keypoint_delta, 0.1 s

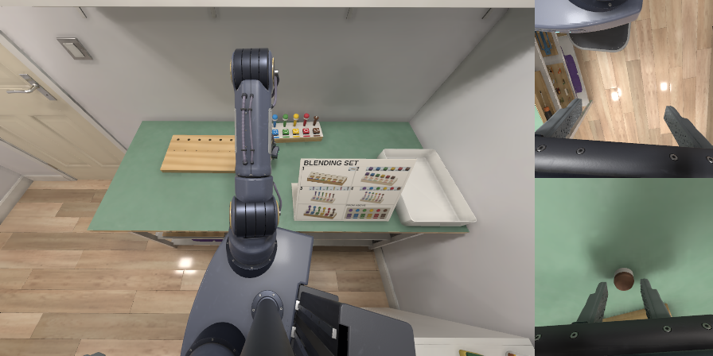R 7 745 563, 10 93 36, -96 0 27, 43. L -351 479 -190, 0 100 0, -26 0 -97, 110. Base. Head -75 60. Camera 1588, 0 87 50, 100 0 0

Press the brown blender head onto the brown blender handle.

R501518508 L500500500
